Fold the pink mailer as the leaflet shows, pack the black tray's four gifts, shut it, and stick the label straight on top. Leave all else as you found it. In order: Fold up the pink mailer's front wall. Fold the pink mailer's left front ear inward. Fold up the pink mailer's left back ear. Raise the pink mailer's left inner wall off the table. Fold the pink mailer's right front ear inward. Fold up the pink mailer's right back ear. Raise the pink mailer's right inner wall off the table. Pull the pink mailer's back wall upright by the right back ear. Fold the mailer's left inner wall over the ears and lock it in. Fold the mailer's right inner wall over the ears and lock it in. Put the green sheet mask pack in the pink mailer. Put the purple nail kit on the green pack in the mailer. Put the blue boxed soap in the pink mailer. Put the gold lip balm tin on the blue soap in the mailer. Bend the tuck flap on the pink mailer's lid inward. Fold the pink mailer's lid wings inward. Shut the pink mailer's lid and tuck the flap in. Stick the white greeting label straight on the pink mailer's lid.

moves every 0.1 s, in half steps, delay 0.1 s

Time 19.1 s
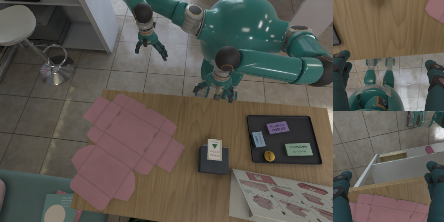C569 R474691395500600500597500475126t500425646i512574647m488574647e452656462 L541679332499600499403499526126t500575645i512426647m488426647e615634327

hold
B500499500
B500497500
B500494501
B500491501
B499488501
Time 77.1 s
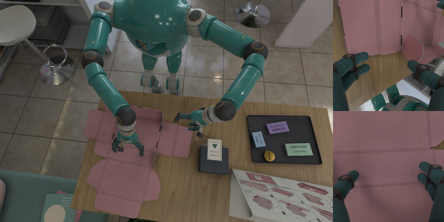C569 R447723281485591460402493521105t500438646i512561647m488561646e414666367 L513705310440580508422440517066t500542642i512459643m488459643e584664369

R498520499 L519572527
R500516500 L509564510
R498518499 L502544494e496506494
L494528476
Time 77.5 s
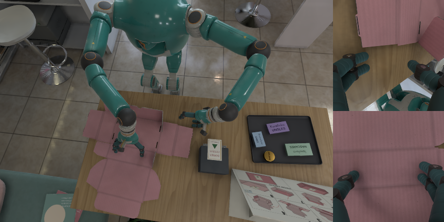C569 R447725281486590459402494521105t500439645i512561647m488561646e413668366 L517718316440579513423439516066t500542642i512459643m488459643e589667373

L491514464
L486508460
Rt500499500 L482504458
L479504461
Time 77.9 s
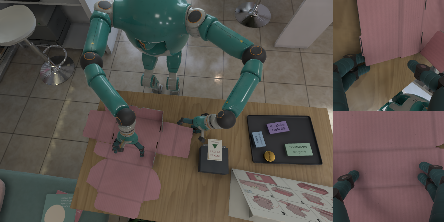C569 R447725281487590459402495521105t500438645i512561647m488561646e413668366 L514720309440579513423439517065t500542642i512460642m488460642e585669368

L481504471m500499500
L490504483i500498500
R504498501501502503500 L497504490m500498500
R510462506500502500500 Li500497501m500498501
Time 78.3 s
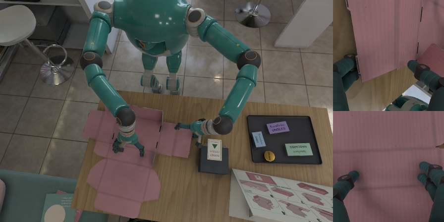C569 R447725281487590459402495521105t500438645i512561647m488561646e413668366 L511720304440579513423439516064t500542641i512460642m488460642e579671363

R526440515497500490500 L499502497
R546458529494500478500 Li500496501m500497501
R559488536492500471500t500501500
R565498537491500468500 Lm500497500
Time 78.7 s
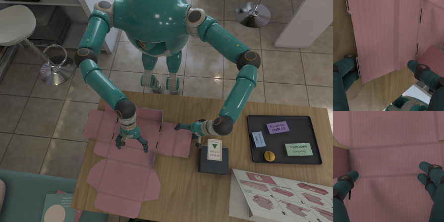C569 R454717286497590456402507521106t500437645i512561647m488561646e409663367 L511720303440579512423439517065t500542641i512460643m488460643e579671363

R567496537490500466500 Li500496500
R567496537490500466500
R552504531493500474500
R526518515497500486500
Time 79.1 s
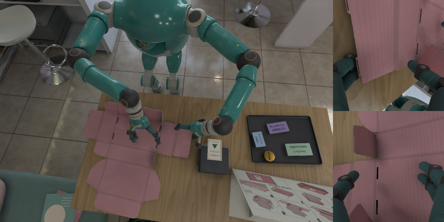C569 R469716294518584450407532520105t500438645i512561647m488561646e400664368 L511720303440579512423439517065t500542642i512459643m488459643e579671363

R506528502
R499532497
R501526498
Li500496500
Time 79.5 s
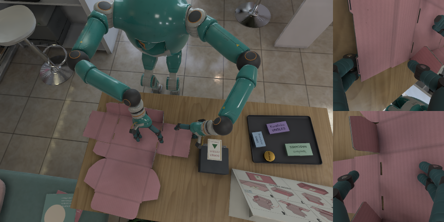C569 R471719295521583449409535520105t500438645i512561647m488560646e399667368 L511720303440579512423439517066t500542642i512459643m488459643e579671363

R501520498m500501501
Rm500502501 L500506500502500501500
hold
Rm500503501 L501500498496496500500
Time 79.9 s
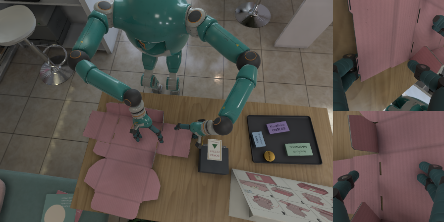C569 R471720295520584449408534520104t500438645i512561647m488559646e399667368 L511720303440579512423439517066t500542642i512459642m488459643e579671363

L499492491484486502500
L494474483475478503500i500497501
Rm500503501 L485452477471478503500i500501500m500500501
Rm500503501 L472440474472478506500i500502500m500501500
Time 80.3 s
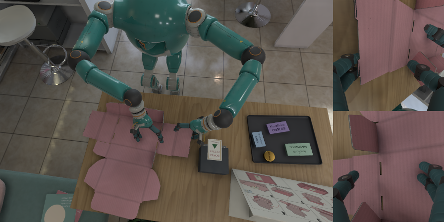C569 R471720295520584449408534520105t500438645i512561647m488560646e399666368 L510716301439579495422440516069t500542642i512455643m488457643e583669367

Rm500504501 L461438474474480507500i500503500m500502500
L453442477474480507500i500504500
L447454481476480507500i500504500
L448466490478482511500i500504500
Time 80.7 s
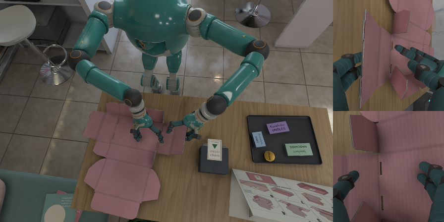C569 R471719295520584449408534520105t500438645i512561647m488560647e400666368 L501702295438572470422439516068t500542642i512457643m488458643e586664370

Rm500504500 L452480496485486516500i500504500m500502499e500486504
L461488502493490523500m500503499e504494506
L473494502501494530500i500501500e510516506
Rm500505499 L485496500506498535500i500499500e514524508
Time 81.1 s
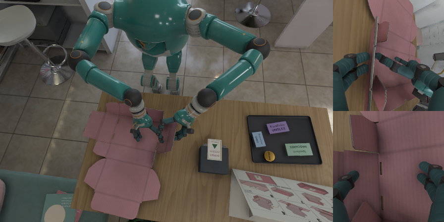C569 R471719295520584449408534520105t500438645i512561647m488560647e400666368 L492697295432560457430430515065t500542642i512460643m488458642e586661371

L492498499507500537500
L494496500508500533500
Rt500499500 L492498499507500526500
L487500499505500519500m500505501
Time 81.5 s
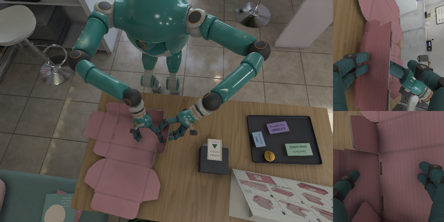C569 R471719295521583449408535520104t500440645i512561647m488560647e399667368 L490695295420543459449415511067t500542641i512460643m488456642e589667373

Rt500498500 L485502500503502514500m500506501
Rt500497500 L480504501502502512500m500507501
Rt500496500 L480506501502500512500
Rm500506499 L489506500501500503500m500507501
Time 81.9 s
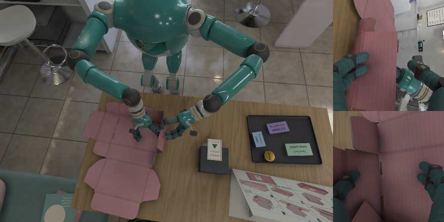C569 R471719295522583448409536519103t500440646i512561647m488560647e398667368 L489695296416537460457410509067t500542641i512460643m488457642e589670373

Rt500495500 L506508496497502486500m500508501
L520508493496502473500m500507501
Rt500495500 L532510491494502465500
L539512490495504464500
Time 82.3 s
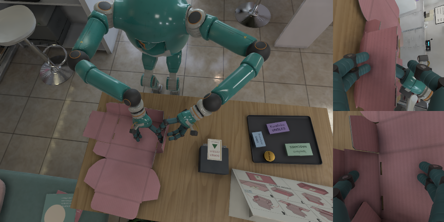C569 R471719295521583449408535519106t500437646i512561647m488560646e399667368 L492696295421546460445417512064t500542641i512459643m488462643e589668373

Rt500501500 L544514487498504462500m500502500
Rt500503500 L544512487498504462500m500501500
Rm500506500 L541508488497504464500m500499500
L534498490495504464500m500497500e486474492
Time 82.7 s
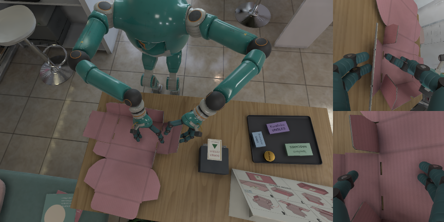C569 R471720295520584449408534520106t500437646i512561647m488561646e399667368 L501699293435565460425436516063t500542641i512459643m488463643e588663373

L519480495492502465500m500496500
L508464497489498463500
Rm500506499 L498458499488496465500
L496458499488496470500
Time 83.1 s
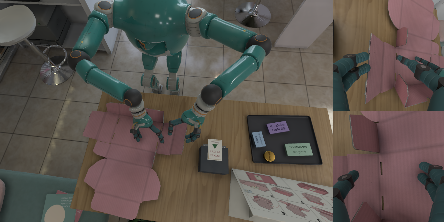C569 R472719295520584449408534520105t500438646i512561647m488561647e400666368 L506694292455577455411459519065t500542641i512459643m488460643e585658371

L499470497490498477500
L498482499493500484500
hold
L499500497
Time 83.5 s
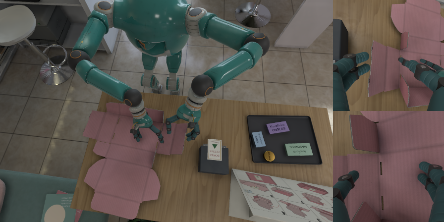C569 R472720295520584449408534520105t500438646i512561647m488561646e400666368 L505688292467580449406474520065t500542642i512459643m488460643e581653369

hold
L499502497
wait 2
L498502499
hold
L498500499
hold
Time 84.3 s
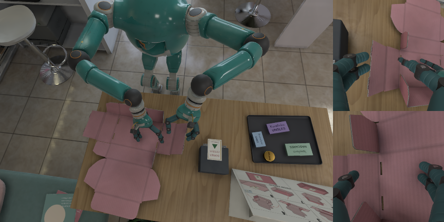C569 R472720295520584449408534520105t500438646i512561647m488561646e400666368 L505688292467580450406474520065t500542642i512459643m488460643e581653369

hold
Rm500507500
Lt500504502i500496501m500495501
Lt500515505i500486504m500485504
Lt500523505i500475504m500474504
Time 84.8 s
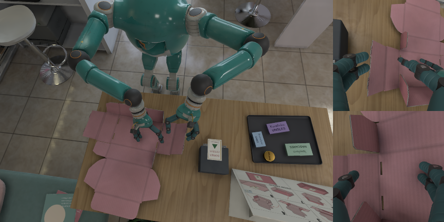C569 R472719295520584449408534520105t500438646i512561647m488561647e400666368 L505687292467580450406474520070t500544643i512457644m488457644e581653369

Lt500527502i500474503m500474503
Lt500520500i500484501m500485501
Rm500507499 Lt500510499i500490499m500491499
Lt500504499
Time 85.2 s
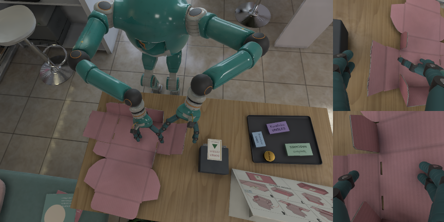C569 R472719295520584449408534520105t500438646i512561647m488561647e400666368 L505687292467580450406474520126t500574646i512430648m488430648e581653369

Lt500501499
R494518500 L499502497t500497499i500503499m500502499
R473492504501500498500m500507498 L483500500502500494500t500489500i500512500m500511500
R444460512501500503500 L467498502503500486500t500488500m500511500
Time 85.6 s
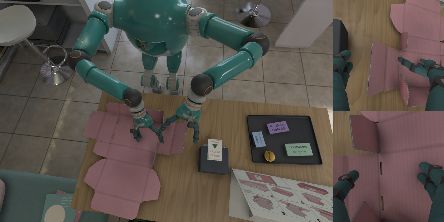C569 R471719295520584449408534520105t500438646i512561647m488560647e399666368 L505688292468580450405475520126t500573646i512429647m488429647e581653369

R424438519502500512500m500503499 L457496505503500482500t500497501i500501501m500501501
R417444530505500521500m500496501 L457494505502500484500t500490502i500506502m500506502
R417454531507500526500m500494501 L460496503502500484500t500500499i500502499m500503499
R415458531507500531500e469452524 L458496503502500484500i500502499m500501499e448478479
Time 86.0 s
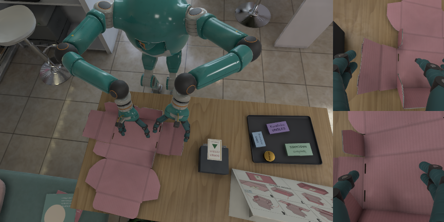C569 R454708300510587451405522520107t500438646i512561647m488565646e389659372 L496687293478585452403486520107t500562647i512438648m488437648e572651363

R412458532507502531500e473452526 L455496504502502484500t500502498i500500498m500500498
R416458533508502529500 L457496506502502484500t500493501i500504501m500504501
R430470541510510519500 L455500506502500484500t500499500i500501500m500501500
R448486548512520509500 L453504505501500486500i500499500
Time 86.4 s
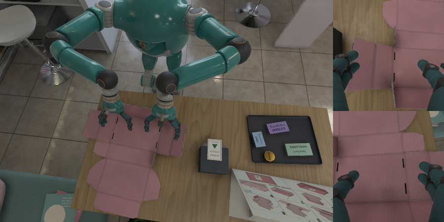C569 R435699307490589456402500522106t500438646i512561647m488561646e382650378 L487686294488588453402498521102t500560646i512441647m488440647e560646358

R470498548510528497500 L453510505503500488500
R490508546509530488500 L454514508502500490500
R498514544508532486500 L456520508500500494500
R499516545508532486500 L458524507
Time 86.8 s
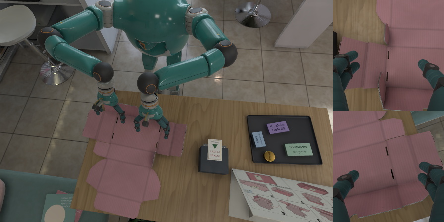C569 R430700318486593465409502542106t500438646i512561647m488561646e377647381 L476688296496589455402506521105t500562645i512439647m488440647e547645355

R499514545507532483500 L460526508
R499514545507532483500 L462528509500500500500
R497514546509532484500 L462530509
R499514547509530484500 L465534508
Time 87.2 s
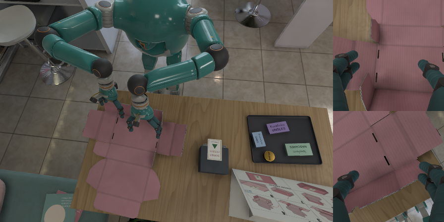C569 R429703329489596473423509563106t500438646i512561647m488561646e373648383 L468694298497589455402507520106t500562645i512439647m488440647e540647353

R498514544506530485500e478498517 L470538505
R498514544506532485500 L476540506
R499512547509532484500 L483544504
R499514547509532484500 L490546503
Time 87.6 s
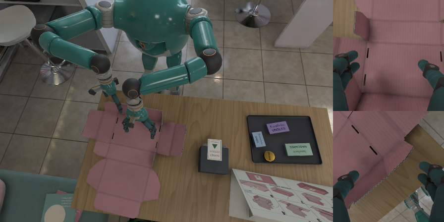C569 R429705339495598480441513580106t500438646i512561647m488561646e368649387 L462703299496589455402507520106t500562645i512439647m488440647e534651351

R498514544507532483500 L495550502
R498514544507530483500 L497548501
R497514546509530484500 L497548501e498518495
R499514547509532484500 L500546500e497512497
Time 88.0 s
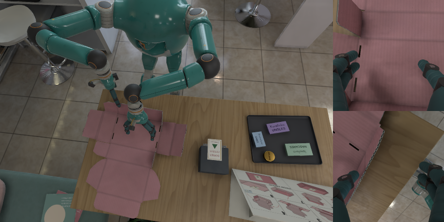C569 R429708349503599486464514592106t500438646i512561647m488561646e362650392 L460713299496589455402506520106t500562645i512439647m488440647e533656349

R499514547507532483500 L500540500e497512497
R497516546507530483500 L502528501e497512497
R497514546509530484500 L500522500e499510497
R497514546509532484500 L500524500e497512497
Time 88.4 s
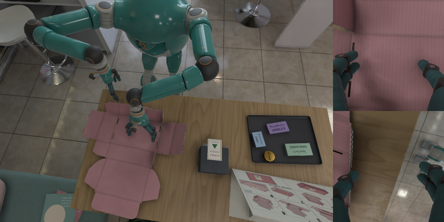C569 R428712360512599490489512599106t500438646i512561647m488561646e355652398 L460721299496589455402506521106t500562645i512439647m488440647e533658349

R498514544506532485500 L500522500e497512497
R496518543508530486500 L502526501e497514497
R494530515508526486500 L502526501e495516496
R490546481504520489500 Le494510498
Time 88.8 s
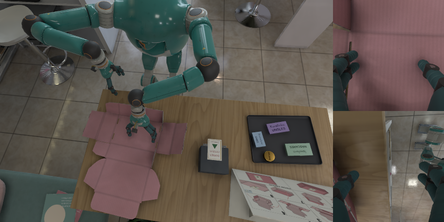C569 R428715369521597491513507599106t500438646i512561647m488561646e349653406 L460723299494588454402504520105t500562645i512439647m488439647e534660348

R489546463503512493500
R491534464
R494518476 Lt500501501m500501500
R498506488
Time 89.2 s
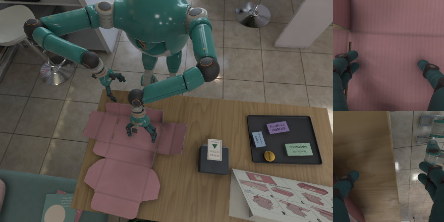C569 R426723363525597491521504598106t500438646i512561647m488561646e348658406 L460723299494589454402504521105t500561645i512439647m488439647e534660348

R500502496
hold
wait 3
R498500495
hold
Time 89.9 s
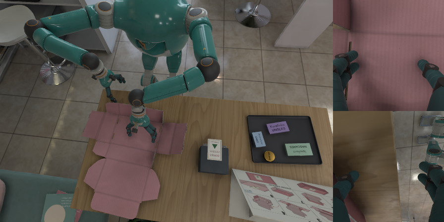C569 R426723362524597491521504598106t500438646i512561647m488561646e348658405 L460723299494589454402504521105t500561646i512439647m488439646e534660348

hold
Lt500502500
hold
R494502489
R481502471
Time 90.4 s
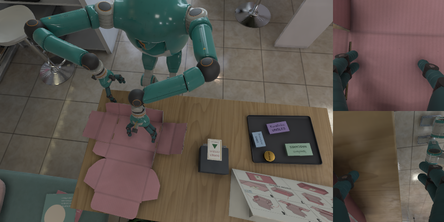C569 R426723362524597491521504598106t500438646i512561647m488561646e348658405 L460723299494589454402504521105t500562646i512439647m488439646e534660348

R476500456
R481498451e509498488
R489494451
R503484449
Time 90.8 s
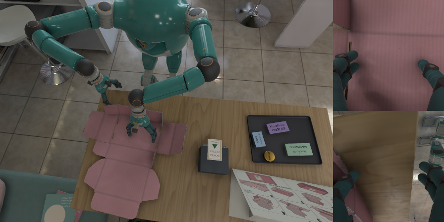C569 R422723353524597491521504598105t500438646i512561647m488561646e349659404 L460723299494589454402504521105t500562646i512439647m488439646e534660348

R518478449 Lm500501501
R532478452t500500499
R544484459t500499499
R553492469
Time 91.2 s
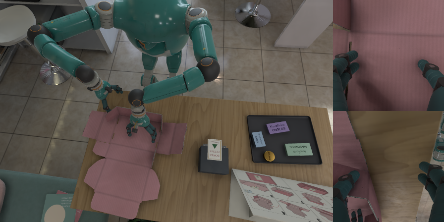C569 R426719343524597491521504598104t500439646i512561647m488561646e354658397 L460723299494589454402504521105t500562646i512439647m488439647e534660348

R556498479
R553504491 Lt500502500
R547510501500500500500t500499500
R536512506e522494483 Lm500501500
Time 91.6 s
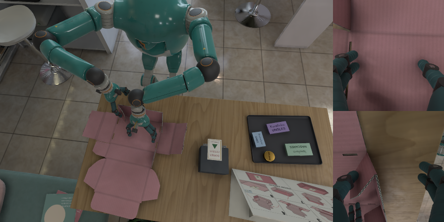C569 R438718340524597491521504598106t500438645i512561647m488561646e362658388 L460723299494589454402504521105t500562646i512439647m488439647e534660348

R523510507
R509506504
Lt500502500
hold
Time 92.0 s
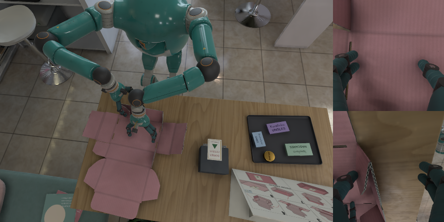C569 R443720341524597491521504598107t500437645i512561647m488561646e365658386 L460723299494589454402504521105t500562646i512439647m488439647e534660348

Rt500501501
hold
Rt500502501
R499504497
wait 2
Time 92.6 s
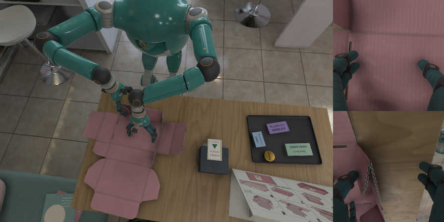C569 R443720341524597491521504598106t500438646i512561647m488561646e365658386 L460723299494589454402504521106t500562645i512439647m488439646e534660348

hold
R468472505t500500499i500493500m500492500
R438440514i500488500m500488500
R435422528500498500500i500488500m500488500
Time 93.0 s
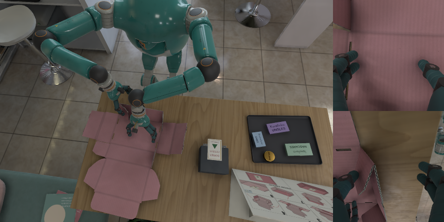C569 R438716342524597491521504598102t500438645i512558647m488557647e363657388 L460723299494589454402504521106t500562645i512439647m488439646e534660348

R445424534499494504500i500488499m500488498
R457444511493486508500i500488493m500488493
R467468480489476513500t500500501i500488490m500487489
R475488460488470515500i500487486m500487487
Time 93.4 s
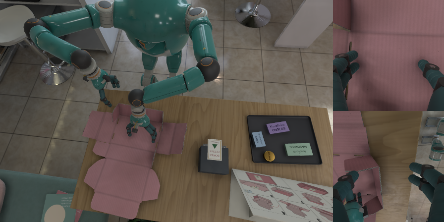C569 R427701346521597488513509599086t500438645i512541643m488541642e355651398 L460723299494588454402504521106t500562645i512439647m488439646e534660348

R481500450486470514500t500510501i500499501m500499501
R483508446485470516500t500521500i500495501m500496501
R484508448485470516500t500512500i500497496m500497496e514496486
R484508448483470515500t500513494i500498493m500498493e511498489
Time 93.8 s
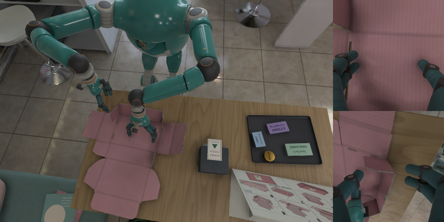C569 R423701336514597482488520597066t500451646i512534639m488534638e358652395 L460723299494589454402504521106t500562645i512439647m488439646e534660348

R482504448483470515500t500508491i500500493m500500494
R482508448483470515500t500507493i500500497m500500498
R482508448484470513500t500505492m500499499
R482506448484472513500t500504494
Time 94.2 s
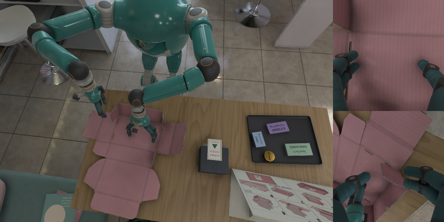C569 R419702325509596472464529589053t500461638i512531631m488531631e360652393 L460723299494589454402504521106t500562645i512439647m488439646e534660348

R482506448483472515500t500504493
R482508448485470516500t500504495
R482508448485470516500t500504499i500497499m500497499
R482506448483470515500t500508500i500493498m500493498
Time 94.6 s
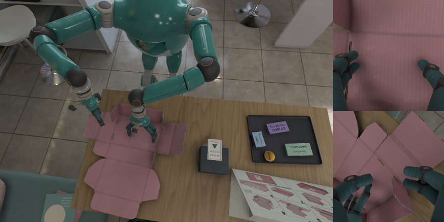C569 R415703313506593462442534574047t500467630i512531630m488531631e361654390 L460723299494589454402504521106t500562645i512439647m488439646e534660348

R484508448484470513500t500500501i500499500m500499500 Lm500501501
R482508448484470513500t500499499i500502501m500502501
R482506448483470515500
R482506448483470515500e504504495
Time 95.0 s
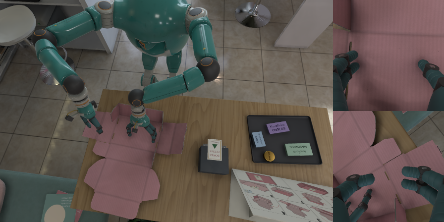C569 R411705302506588452423534554043t500469630i512529630m488529630e362657389 L460723299494589454402504521106t500562645i512439647m488439647e534660348

R482510448486470514500
R482514448486470514500
R481526450484472513500
R484554459487478512500
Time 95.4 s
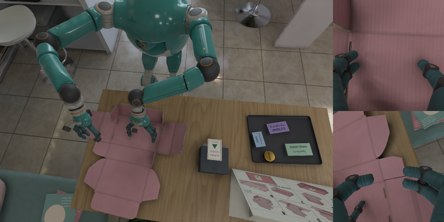C569 R407707291508583444410530531045t500468630i512530630m488530631e363659387 L460723299494589454402504521105t500562645i512439647m488439647e534660348

R488584470491484507500
R494580483494490504500
R498558495
R499536497500500500500
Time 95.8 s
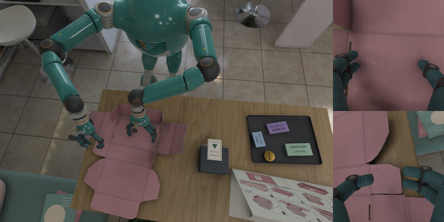C569 R405722286510579440406527520045t500468630i512530630m488530631e363668385 L460723299494589454402504521105t500562645i512439647m488439647e534660348

R499526497
R499520497
R501514498
R499508497 Lm500501500
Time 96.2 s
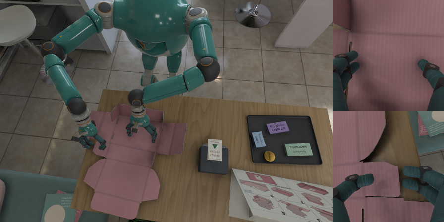C569 R405726286510579440406527520045t500468630i512530630m488530631e363670385 L460723299494589454402504521105t500562645i512439647m488439647e534660348

Lm500501500
Rm500501500 Lm500500499
hold
R501506498
R504506500 Lm500500501
